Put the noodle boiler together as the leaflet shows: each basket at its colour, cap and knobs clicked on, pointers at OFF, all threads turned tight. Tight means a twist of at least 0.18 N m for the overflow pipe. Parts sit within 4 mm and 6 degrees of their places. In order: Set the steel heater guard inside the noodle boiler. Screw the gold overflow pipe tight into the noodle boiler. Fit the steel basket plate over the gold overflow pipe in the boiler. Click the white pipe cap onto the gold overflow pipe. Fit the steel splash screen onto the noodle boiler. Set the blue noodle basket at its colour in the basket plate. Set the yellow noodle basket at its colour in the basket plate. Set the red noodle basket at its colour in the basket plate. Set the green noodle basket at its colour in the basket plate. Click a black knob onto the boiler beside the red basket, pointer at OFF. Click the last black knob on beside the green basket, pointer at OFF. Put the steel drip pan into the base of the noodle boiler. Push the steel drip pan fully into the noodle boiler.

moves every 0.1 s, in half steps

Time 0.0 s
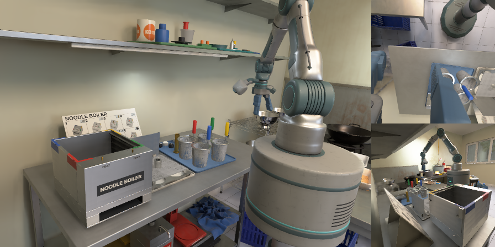C516 R605575577500600500414500450090e604445508

R499498497
E490499
E465495
E436491
E417489
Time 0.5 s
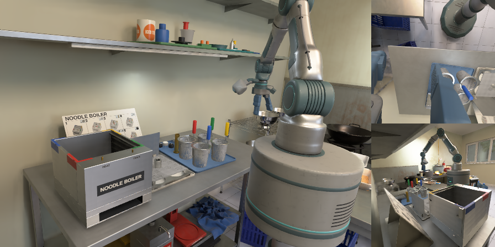C516 R605575577500600499414500450090e604445508

E420489
E445493
hold
hold
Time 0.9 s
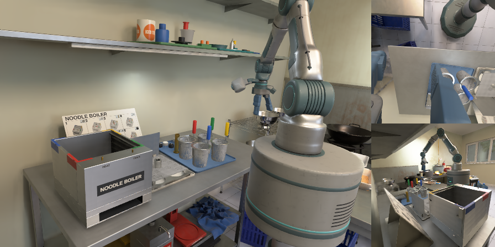C516 R605575577500600499414500450090e604445508

hold
hold
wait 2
E502501
E516514
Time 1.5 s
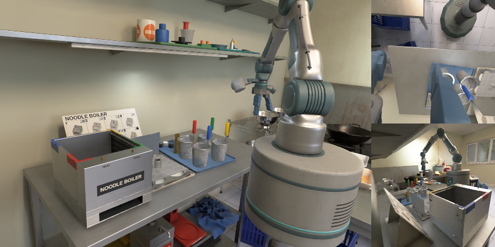C516 R605575577500600499414500450090e604445508

E542538
E576569
E608599
E633622
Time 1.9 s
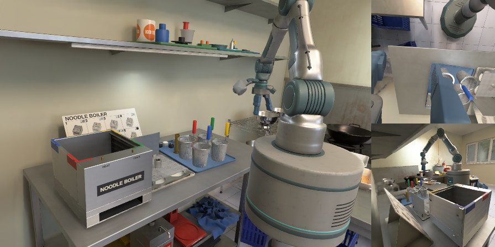C516 R605575577500600499414500450090e604445508

E647635
E649636
E638626
E615605
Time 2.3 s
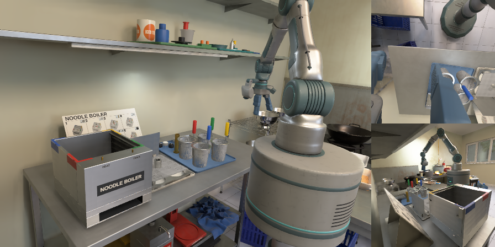C516 R605575577500600499414500450090e604445508

E582575
hold
hold
hold
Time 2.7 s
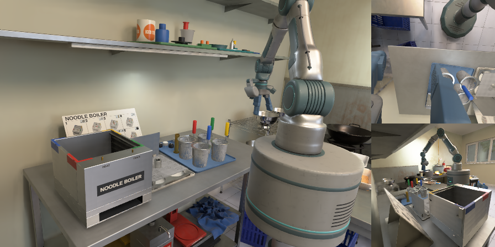C516 R605575577500600499414500450090e604445508

hold
hold
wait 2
B501502500
B507510500
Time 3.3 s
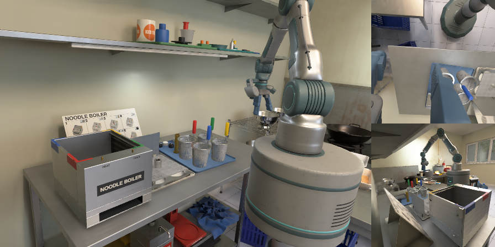C516 R604575577500600499414500450090e604445508

R498496496 B515522500
B523535500
B529544500
B532548500
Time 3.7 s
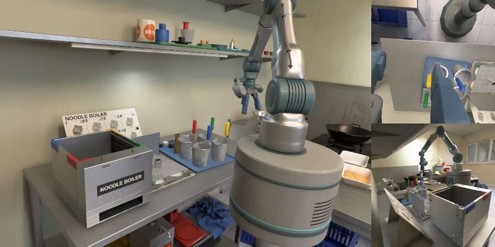C516 R585575578500600499414500450090e588445508

B532547500
B528542500
B522533500
B513520501
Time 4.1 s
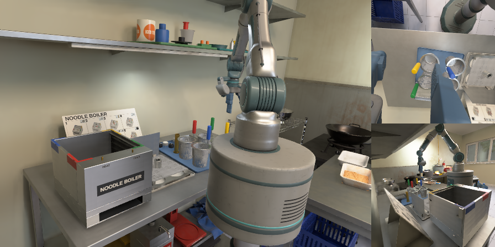C516 R566575579500600499414500450090e568445509

hold
hold
hold
hold
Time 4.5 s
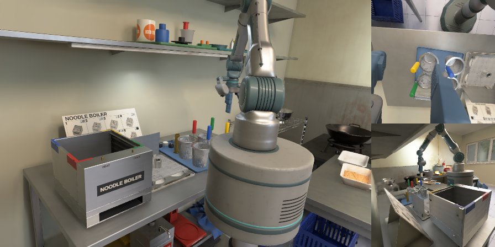C516 R566575579500600499414500450090e566445509

hold
hold
hold
hold
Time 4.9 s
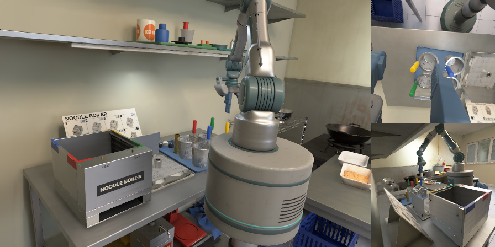C516 R566575579500600499414500449090e565445510

hold
hold
Re499508497
R499496497e500514493
Re499518490
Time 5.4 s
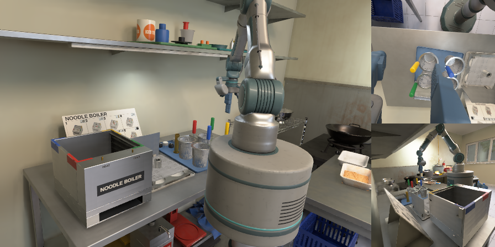C516 R566575579500600499414500449090e566447509

R499494497e498518487
Re499522486
Re500526484
Re499530483
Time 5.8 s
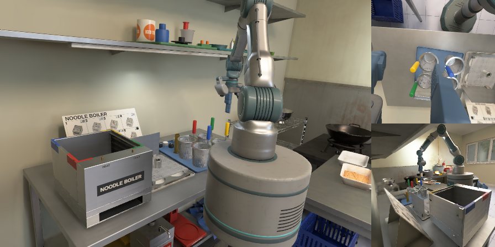C516 R566575579500600499414500449090e565451505

Re500532481
Re500534481
Re500534481
Re499534483
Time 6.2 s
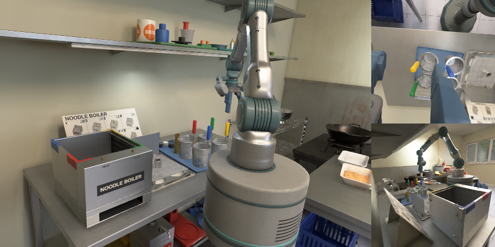C516 R566575579500600500414500449090e566457500

Re500534484
Re499536486
Re499536486
Re499536486
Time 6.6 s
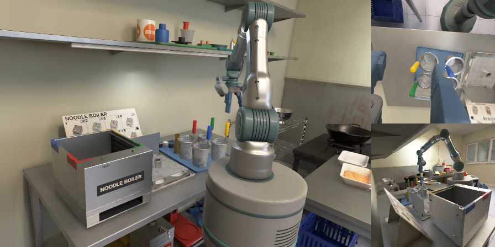C516 R566575579500600500414500449090e565464496

Re500534488
Re500530493
R499498497e499524495
Re499520497
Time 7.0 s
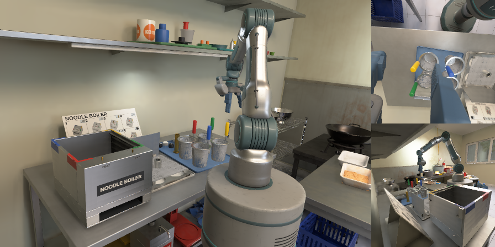C516 R566574579500600500414500449090e566470493

R499500497
Re500512500
hold
hold
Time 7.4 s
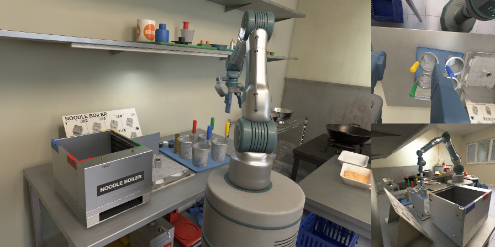C516 R566575579500600499414500449090e566472492

hold
hold
R489502491500502500466
R476506486
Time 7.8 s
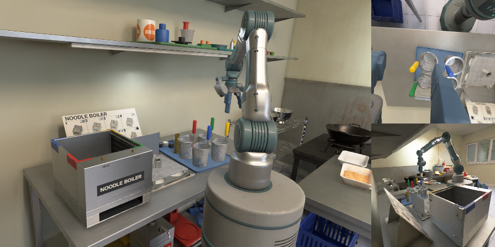C516 R564575579500600499413500450090e565472492

R451512476500504500500
R430520469500508500500
R408528459500514500500
R393532453502520501500
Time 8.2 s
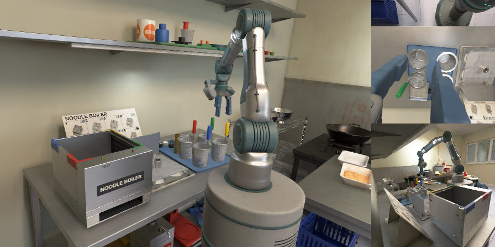C516 R549580572501600499410500457056e561471490

R385536448502524501500
R381536448499526502500
R381538448499530502500
R382538448499532502500
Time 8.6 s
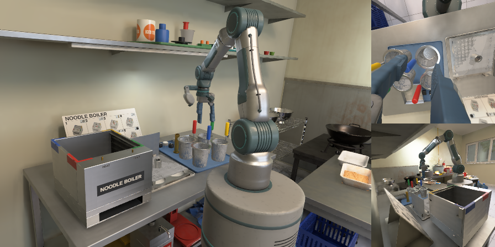C516 R525589562501600500403501476056e553471488

R382538448501532502500
R383538447502530502500
R383538447500530502500
R383540449500530504500
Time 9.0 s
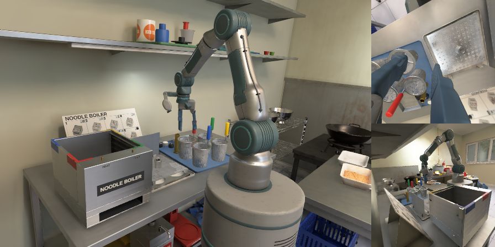C516 R500597552501600500400501498056e543473489

R384542450500528504500
R390546452500526502500
R402546457500520502500
R416548464500516502500
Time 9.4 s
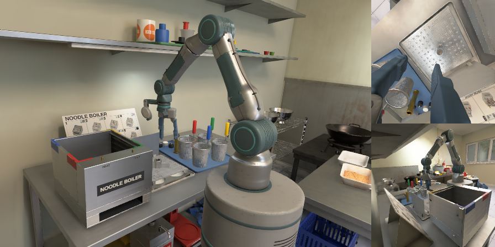C516 R478607543502600500401501515056e529479491

R438546472499512504500
R456542481499508504500
R476532490500504502500
R487520494
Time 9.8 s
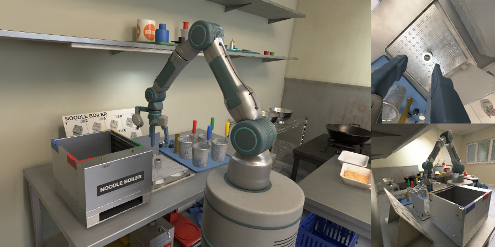C516 R470615539501600500402501520056e521484493

hold
R500500498
hold
hold
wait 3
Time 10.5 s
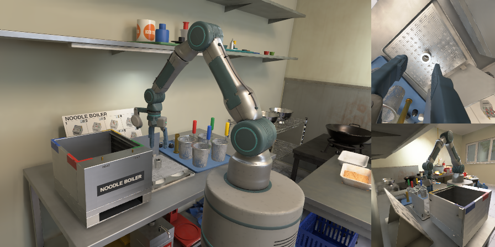C516 R469616539501600500402501520056e520484493

R504496499
R506494499
hold
hold
hold
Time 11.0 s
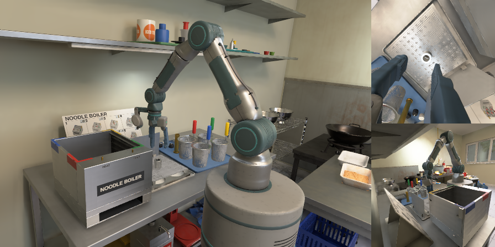C516 R469615539501600500402501520056e520484493

R502510500
R504526499
R506548497
R505560497500498502500
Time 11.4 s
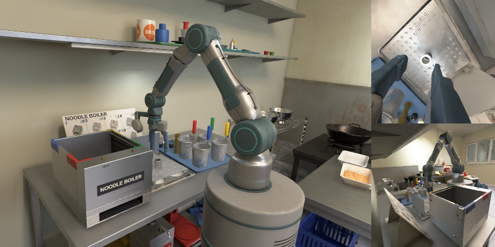C516 R470623539501600500402501520056e518486495

R505560497
R506550499
R504544499
R504540499
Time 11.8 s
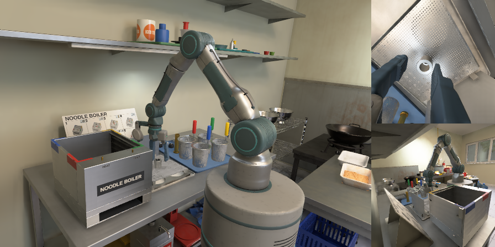C516 R470634538500600500402500519056e513492500

R502532500
R502522498
R502510500
R502502500
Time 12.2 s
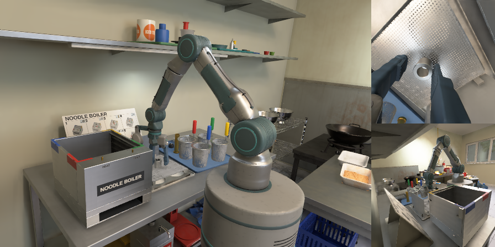C516 R470638539500600500402500519056e511495502

R502498500
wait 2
R506498499
R508498499498500500460
R506498499498500500460
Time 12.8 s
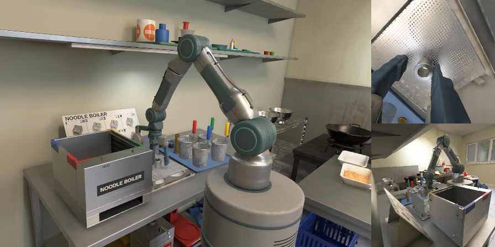C516 R471638538500600500402500519056e511495502

R504498499500500500460
R502498498500500500460
R502496498500500500490
R502496500500500500490
R502494500500500500490
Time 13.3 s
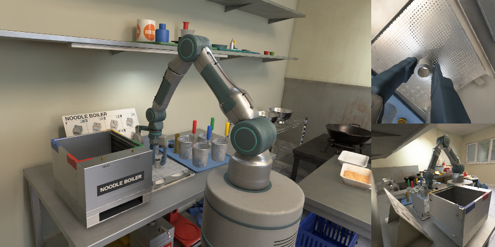C516 R471638538500600499402500519037e511495502

R502484500
R502468500
R502440498
R502410498
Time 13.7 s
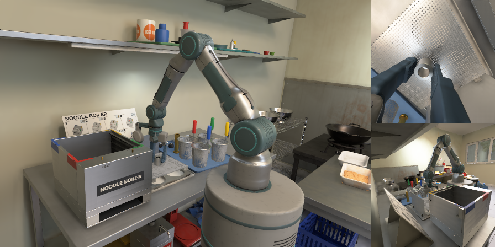C516 R471633538500600499402500519037e513492500

R501382496
R500368492
R498360488
R493360485
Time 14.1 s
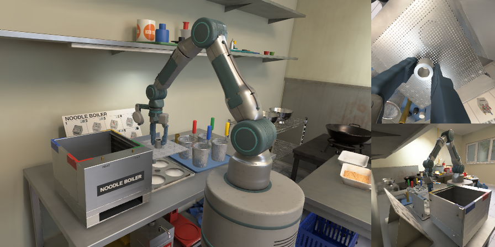C516 R470607537500600500402500519037e524480489

R486364478500498500500
R480372469
R468392457
R456412445
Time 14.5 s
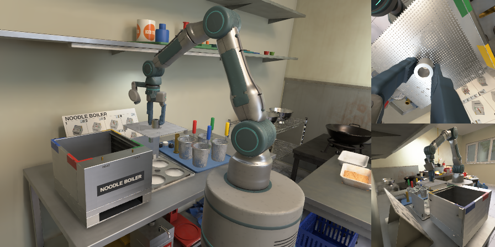C516 R466582531500600500402500518037e532473479

R439434430
R424450416
R414468406
R407480401
